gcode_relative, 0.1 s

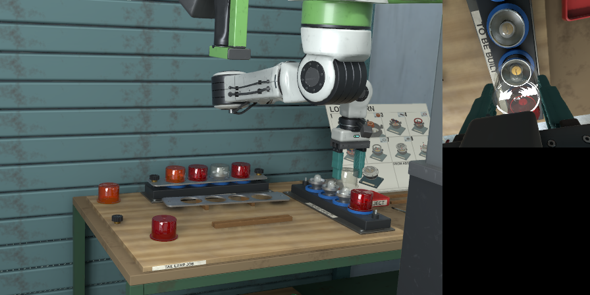R 597 -259 127, 0 0 -100, 0 -100 0, 57. Base. Camera -745 737 511, 89 -41 -20, -41 -91 5

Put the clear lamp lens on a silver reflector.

G91 G1 X-0.1 Y-0.1 Z-6.3 A0.0 B0.0 C0.0 S51.2
